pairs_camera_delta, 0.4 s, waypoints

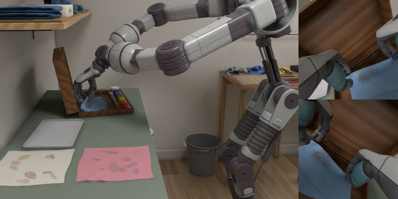R -354 -24 1890, 0 96 29, -95 9 -29, 0, tips 22 52 151, 29 71 154, 6 68 153. L -325 -2 1700, -1 96 28, 98 -4 17, 21, tips 22 -37 153, 30 -79 154, 6 -79 155. Base. Camera 553, 0 -96 -29

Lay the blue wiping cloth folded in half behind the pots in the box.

R: position x=+0 y=+0 z=+0 thumb thumb_x=+2 thumb_y=+19 thumb_z=-7 index index_x=+0 index_y=-15 index_z=-6 middle middle_x=+0 middle_y=-4 middle_z=-2 | L: position x=+35 y=-1 z=-3 rotation rx=+9.5 ry=-0.5 rz=-2.9 grip=-7 thumb thumb_x=+0 thumb_y=-7 thumb_z=-2 index index_x=+0 index_y=+4 index_z=-1 middle middle_x=+0 middle_y=+2 middle_z=-1
